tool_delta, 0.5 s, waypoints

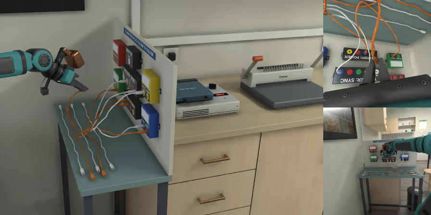R -295 595 1536, 59 64 49, -72 15 68, 11. Base. Camera 797, 1 40 92, 100 -3 0

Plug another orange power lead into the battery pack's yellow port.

R523413552539509520489 B500500500
